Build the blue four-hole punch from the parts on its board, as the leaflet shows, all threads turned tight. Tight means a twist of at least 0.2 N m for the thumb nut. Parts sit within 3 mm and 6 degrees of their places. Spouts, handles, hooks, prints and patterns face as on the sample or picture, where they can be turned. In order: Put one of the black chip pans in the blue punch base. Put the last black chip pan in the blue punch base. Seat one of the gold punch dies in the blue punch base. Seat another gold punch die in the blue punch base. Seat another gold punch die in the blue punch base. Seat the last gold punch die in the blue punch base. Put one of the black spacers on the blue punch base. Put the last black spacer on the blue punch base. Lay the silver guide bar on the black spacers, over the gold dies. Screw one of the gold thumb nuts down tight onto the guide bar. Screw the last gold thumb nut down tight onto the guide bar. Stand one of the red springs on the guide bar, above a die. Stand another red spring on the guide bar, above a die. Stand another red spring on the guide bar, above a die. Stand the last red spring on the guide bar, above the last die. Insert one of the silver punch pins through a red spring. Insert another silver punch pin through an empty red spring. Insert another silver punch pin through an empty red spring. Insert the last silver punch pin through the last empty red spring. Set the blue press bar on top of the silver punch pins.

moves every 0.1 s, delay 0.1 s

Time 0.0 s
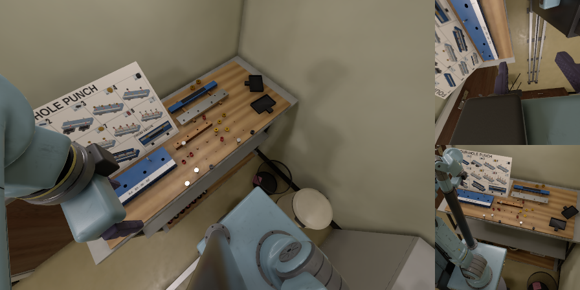C565 R455570263501600500566500424072e507524200 E549565

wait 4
B500500502
B500500508
B500500517
B500500525
B500500533
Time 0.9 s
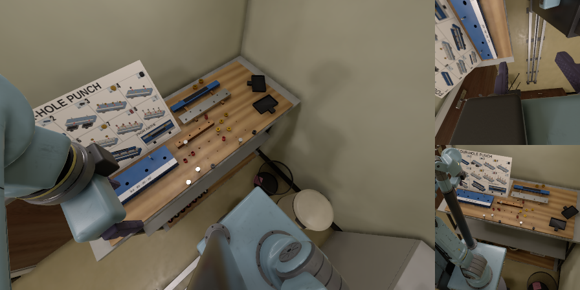C565 R455570263501600500566500424072e507524200 E549565

B500500541
B500500548
B500500554
B500500560
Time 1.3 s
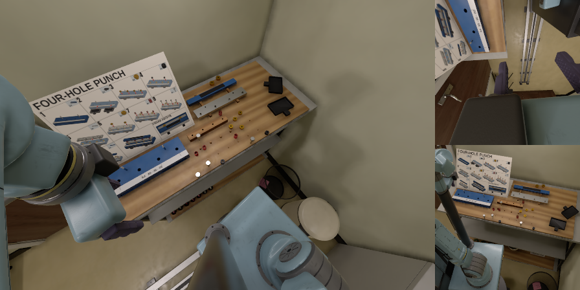C565 R455570263501600500566500424072e507524200 E549565

B500500566
B500500571
B500500575
B500500578
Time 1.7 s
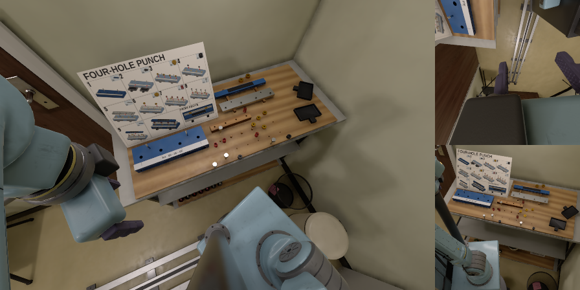C565 R455570263501600500566500424072e507524199 E549565

B500500580
B500500581
B500500581
B500500581
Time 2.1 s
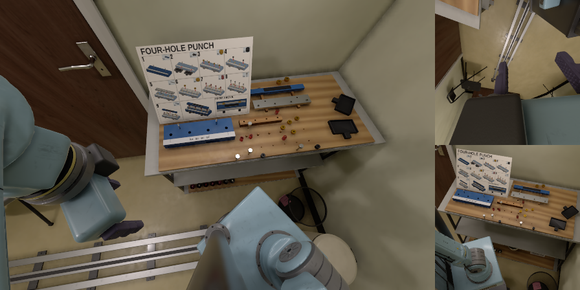C565 R455570263501600500566500424072e507524199 E549565

B500500581
B500500578
B500500576
B500500572
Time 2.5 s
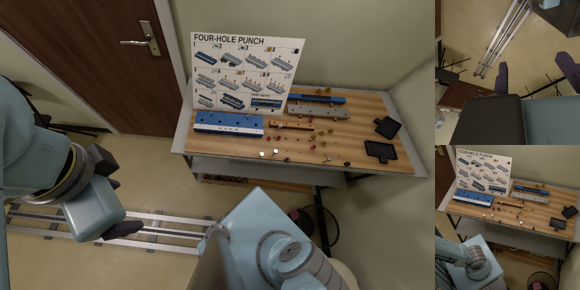C565 R455570263501600500566500424072e507524199 E549565

B500500567
B500500562
B500500557
B500500549
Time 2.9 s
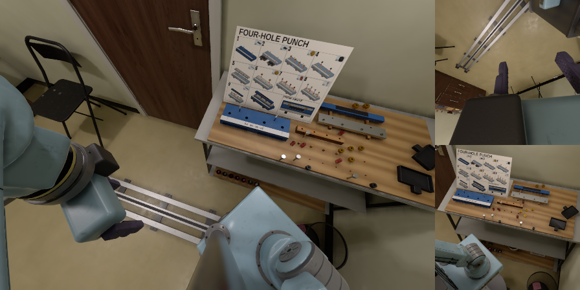C565 R455570263501600500566500424072e507524200 E549565

B500500542
B500500535
B500500527
B500500519
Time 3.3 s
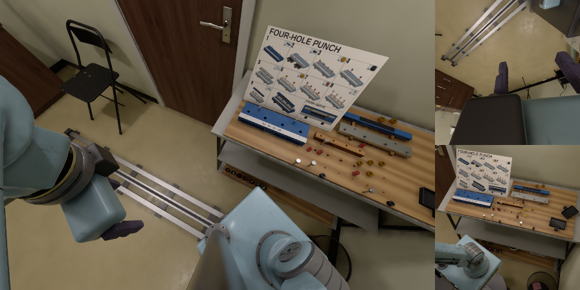C565 R455570263501600500566500424072e507524200 E549565

B500500511
hold
hold
B500500500
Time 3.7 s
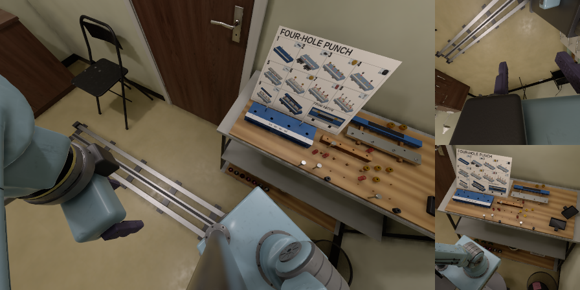C565 R455570263501600500566500424072e507524200 E549565

E488496
E463488
E430477
E397467
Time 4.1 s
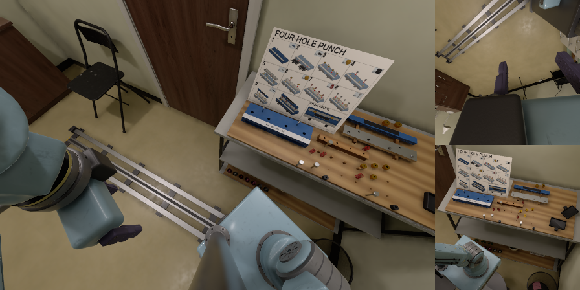C564 R454571260501600500569500428072e508524200 E546564

E373459
E361455
E362456
E376460
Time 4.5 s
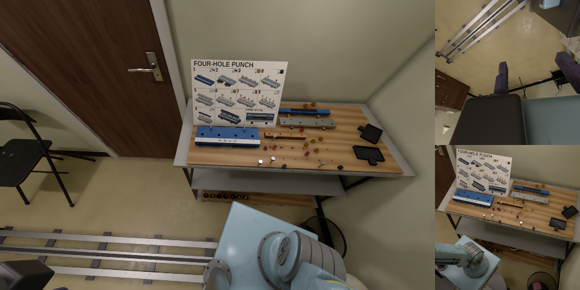C553 R448574229501600501597500477072e526527208 E513553

E401468
E436479
hold
hold
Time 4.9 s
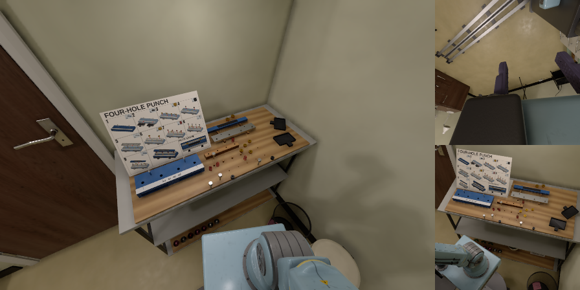C546 R453576208500600501599500516072e533530218 E491546

hold
hold
hold
hold
R507497499
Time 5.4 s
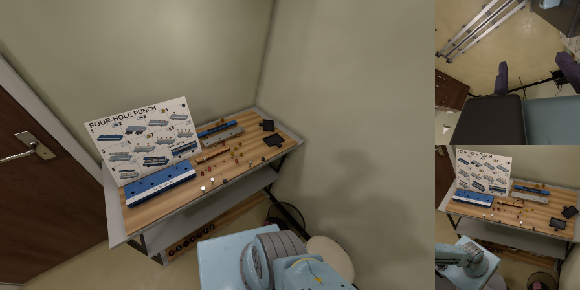C545 R454576205500600501598500520072e534530220 E488545

R515492498
R528485497
R538480496
R545477495e536496513
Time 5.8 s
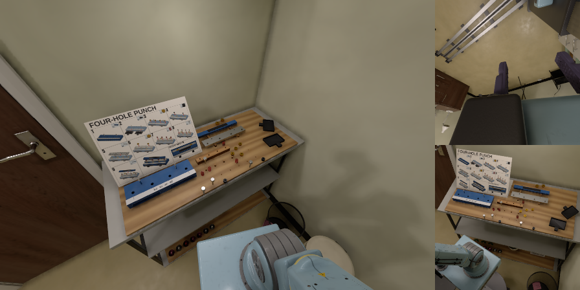C545 R463571204500600500598500520072e540528223 E488545

R547477494e537499511
R549478496e538500514
R549480499
R551483502
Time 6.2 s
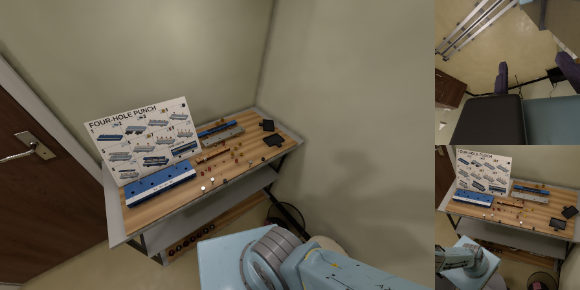C545 R484561202499600500598500520072e556527229 E488545

R552487504
R553490507
R553492509
R553493510
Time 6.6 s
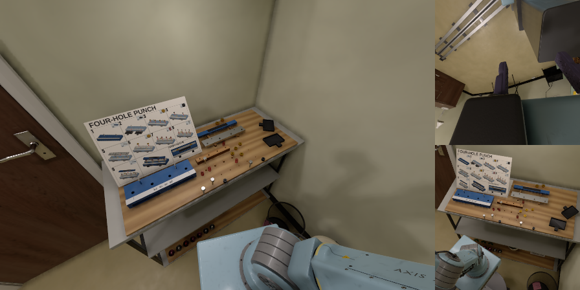C545 R506556205499600500598501520072e574530236 E488545

R552494512
R549494518501500499500
R545494526
R532495537
